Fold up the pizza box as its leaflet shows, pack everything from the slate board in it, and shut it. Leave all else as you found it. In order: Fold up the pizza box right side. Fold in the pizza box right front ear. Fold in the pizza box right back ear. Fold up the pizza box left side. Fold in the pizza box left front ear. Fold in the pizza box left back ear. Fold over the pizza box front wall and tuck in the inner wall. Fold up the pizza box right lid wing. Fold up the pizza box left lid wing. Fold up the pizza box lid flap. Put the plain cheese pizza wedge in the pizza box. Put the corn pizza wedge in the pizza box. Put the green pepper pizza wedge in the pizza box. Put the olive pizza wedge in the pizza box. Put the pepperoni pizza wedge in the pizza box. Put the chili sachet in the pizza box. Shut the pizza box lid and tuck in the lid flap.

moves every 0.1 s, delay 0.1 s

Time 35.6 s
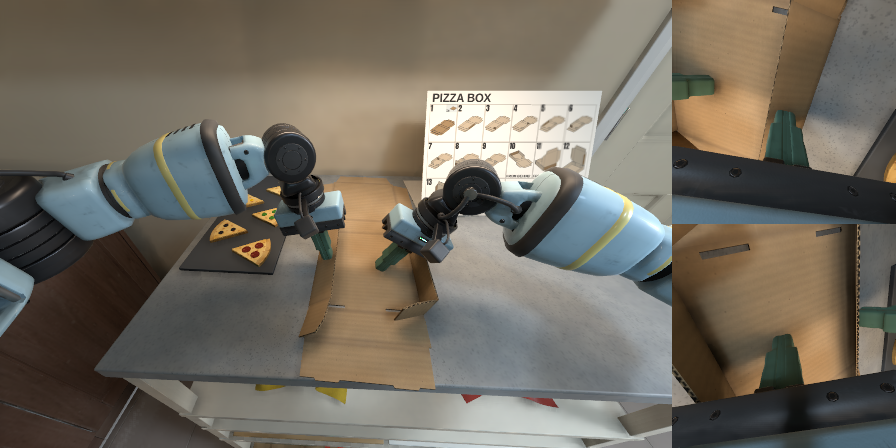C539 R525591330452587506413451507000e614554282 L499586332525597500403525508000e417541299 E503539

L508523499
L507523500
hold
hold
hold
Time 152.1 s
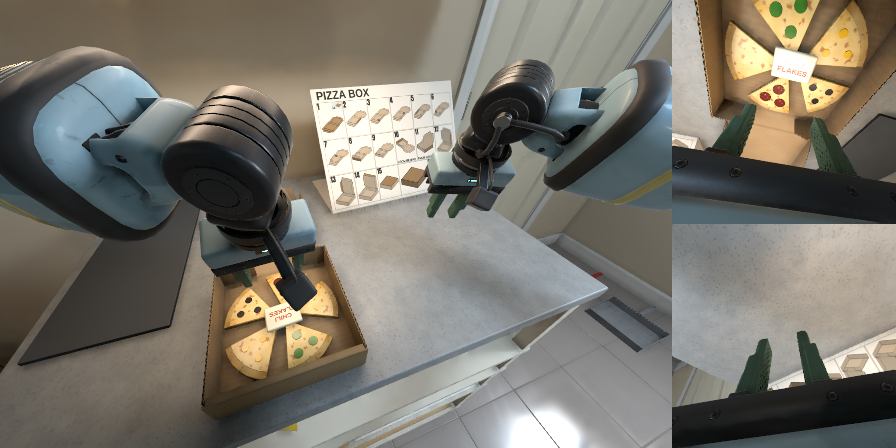C540 R555568344501595531400500504030e613532280 L479569307489595528407500463062e409522291 E503539

B495497525
B491495542
B489494555
B487493563
B486493567
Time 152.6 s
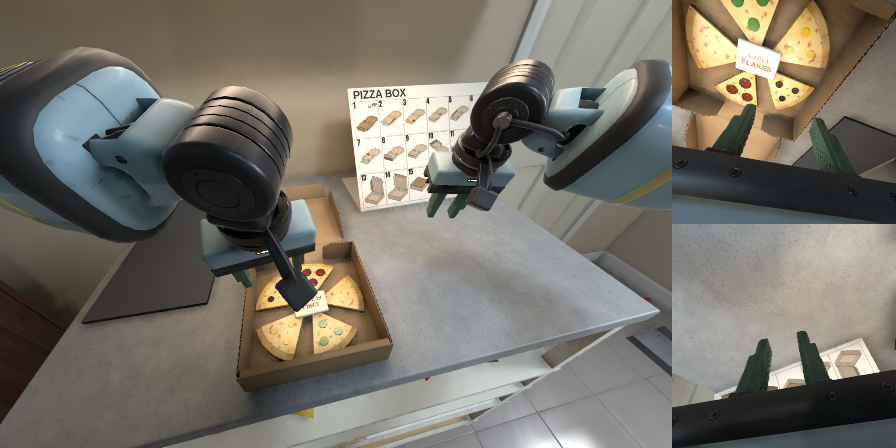C540 R555568344501595531400500504030e615532278 L479569307489595529407500463062e411522294 E503539

B487493564
B489494557
B491495545
B494497530
L500500500
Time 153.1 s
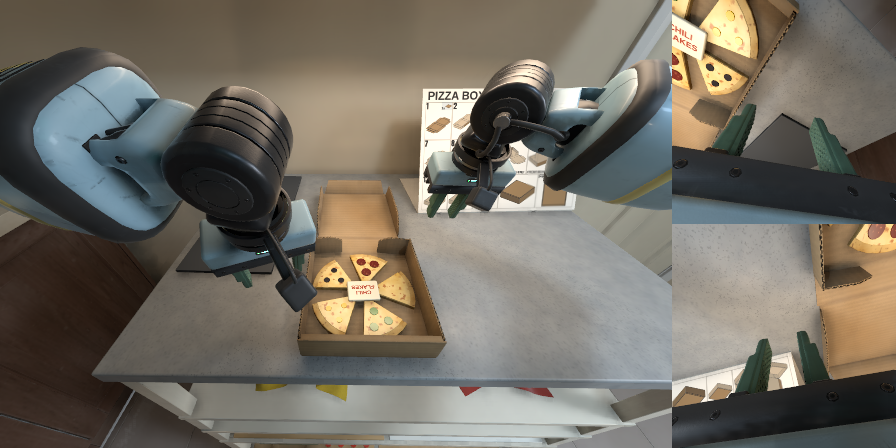C540 R555568344502595531400500504030e614532279 L479569307489595529407500463062e410522293 E503539

hold
hold
hold
hold
R496502507 L499500513500503493460
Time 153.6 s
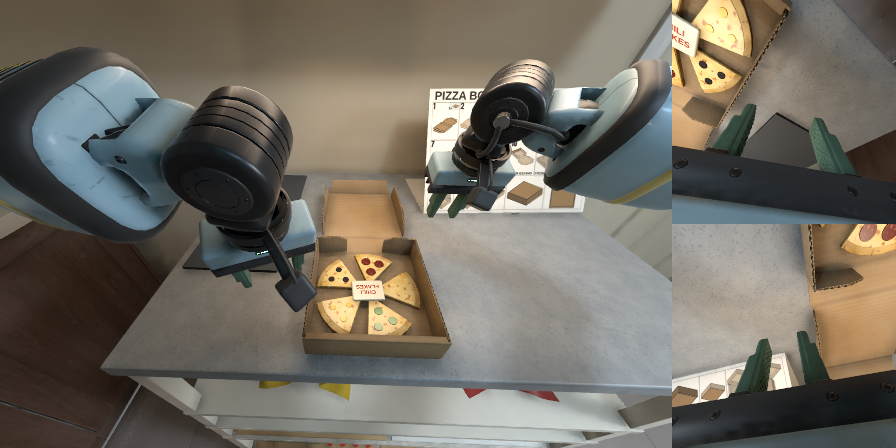C540 R555568344501595531400500504030e613532280 L479569307489595529407500463062e409522291 E503539

R492504516501500500500 L498500527499506486460
R489506520 L495500534499507484460
R489505519 L496500533499507484460
R491505518501499500500 L498499532499507483500
R492505519 L497499532499507483500
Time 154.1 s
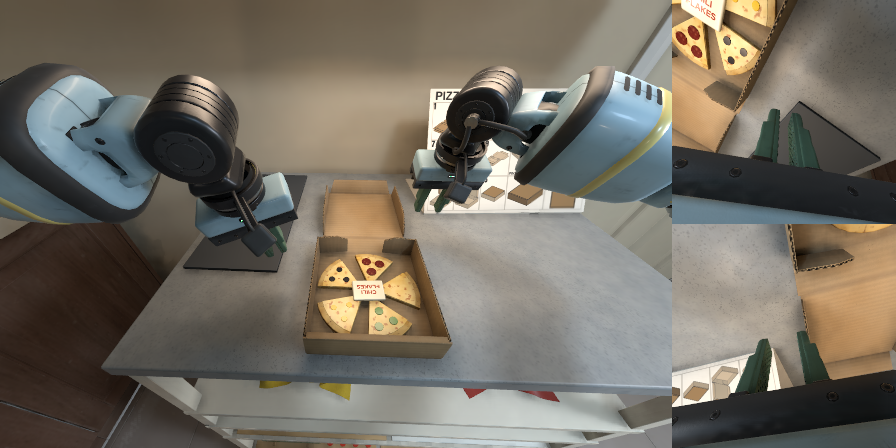C540 R550570352501595532400500504030e607533284 L478569322515595527406523473005e397530288 E503539

R491505519501500500500 L496499532500507484500e484517492
R490505519 L496499532500507484500e487516493
R490505518501500500500 L497498531499507484500e492517496
R491505519 L497497531499507484500e494518497
R491505519502499500500 L496498532500507484500e499517500
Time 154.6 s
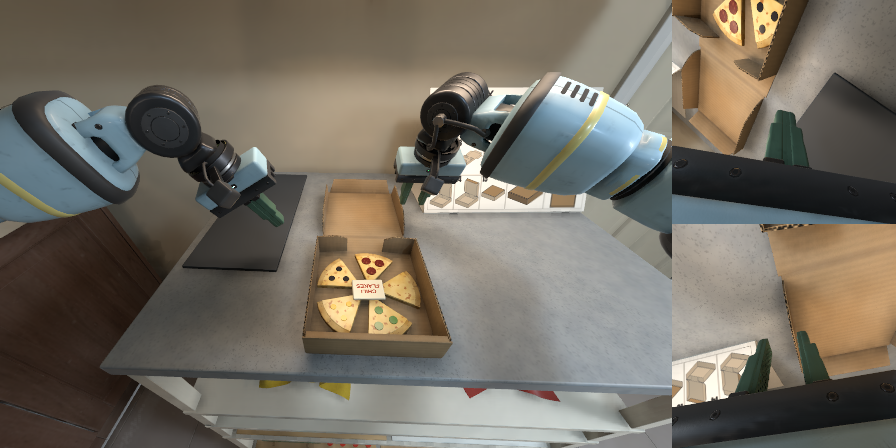C540 R545573362501594533400500503030e598534289 L476568339547586521415550485000e390540284 E503539

R491505517 L496499529500506485500
R494503511 L498499518500504490500
hold
hold
hold
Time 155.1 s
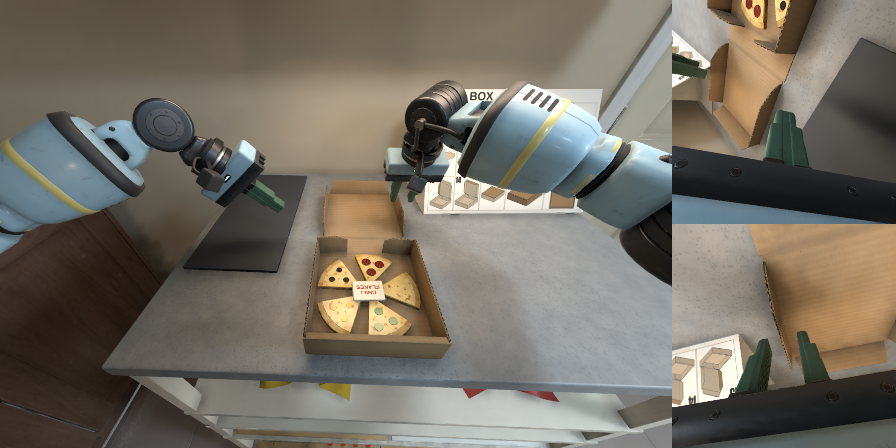C540 R542576368501594534400500502030e591536292 L474568349563576516424565491000e390547284 E503539

hold
hold
R501499500
R501499500
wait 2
R500506503 L502503509499503493500
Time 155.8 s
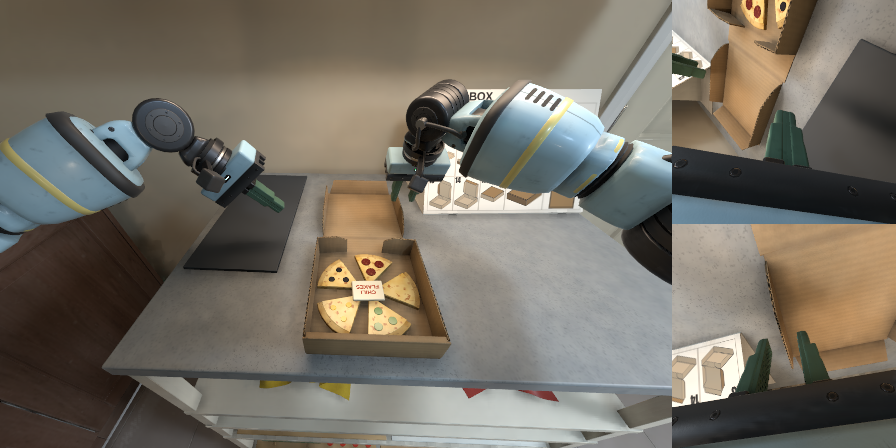C540 R542575368501594534400500502030e592535292 L474568348563576517424565491000e390547284 E503539

R500512505 L504506518499506487500
R500516506 L504508522498507484500
R500515505 L505506522499507484500
R501515505 L504506521499507484500
R501514505500501500500 L504507521499507484500
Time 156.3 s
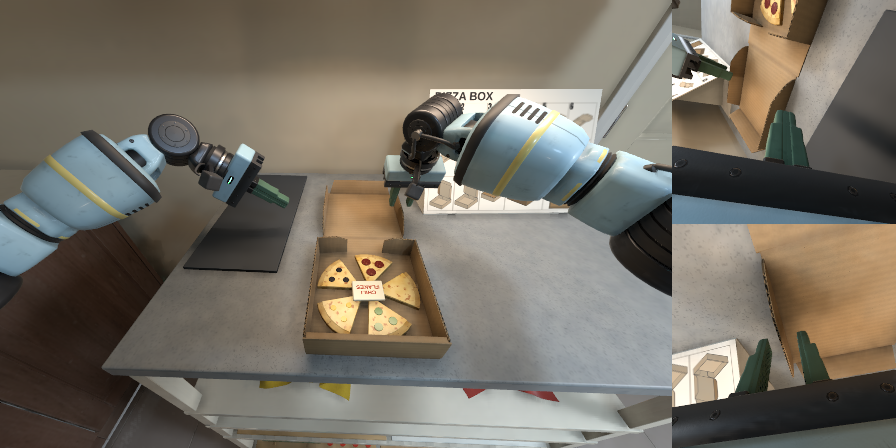C540 R542581370501594534400500502030e591538292 L476570357579561508439579496000e395555287 E503539

R500514505 L504507522499507484500
R500514505 L503506520499507485500
R501509503 L502504512500504491500
L501501504500501497500
hold
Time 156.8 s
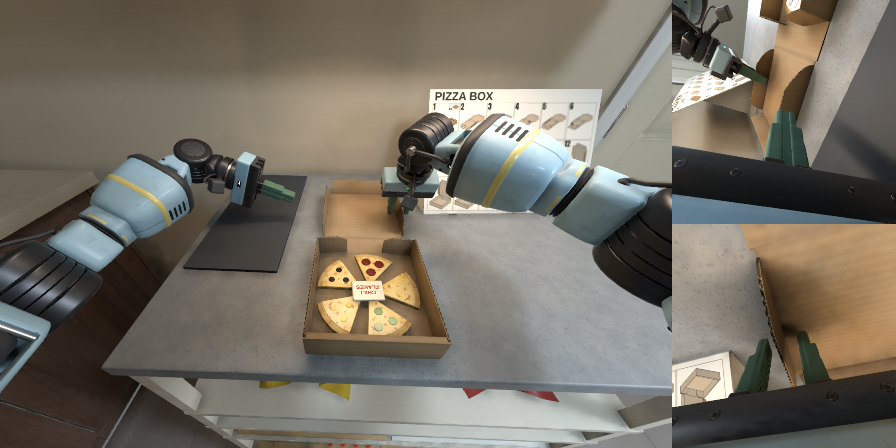C540 R543588372501594534400500503030e589542293 L477574366592538497462593501000e409562293 E503539

R499499499500500500470
R500500500
hold
hold
R500499500502500500500 L500500500
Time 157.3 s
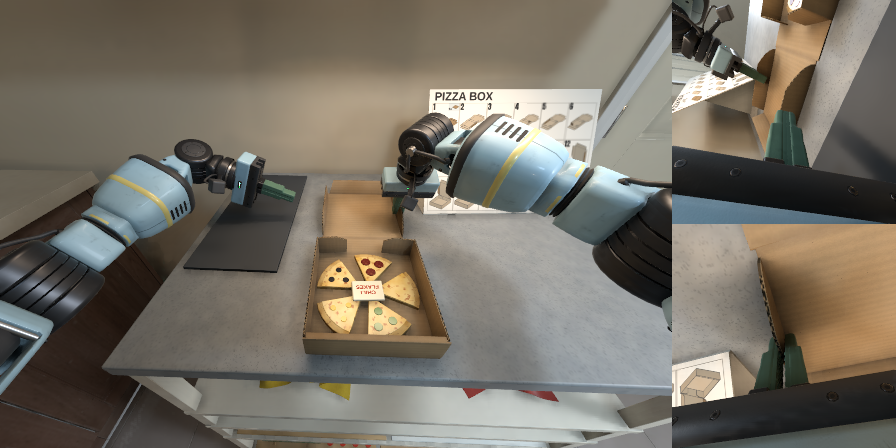C540 R543588372501594534400500503003e589542293 L477573367593538497462593501000e410562294 E503539

R500493498508500500500 L503502502
R500487496514500500500 L507504504
R500484494517500499500 L509504504
R500483493518500499500 L509503504
R500484493518500499500 L508504505
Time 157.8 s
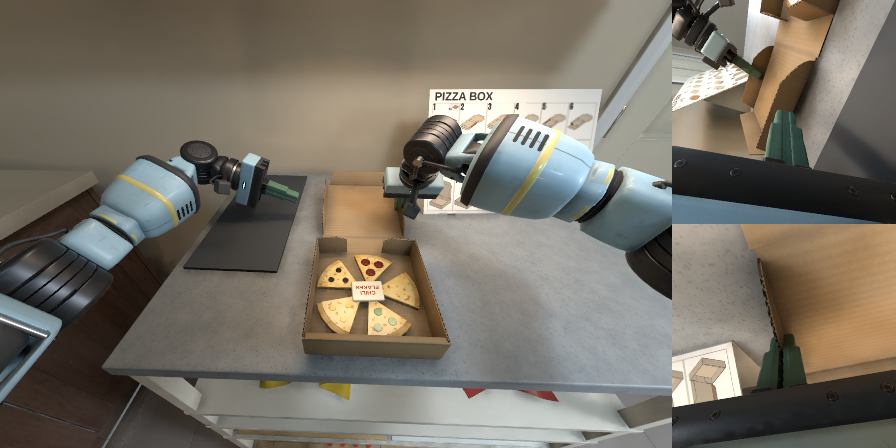C540 R543583371502586550400500503002e597540290 L480575368593538497462593501000e412562295 E503539

R500484493518499500500 L508504505
R500486491518499500500 L508504505
R500487490518500499500 L508504504
R499488489518500499500 L508504504
R499487489518500499500 L508504505
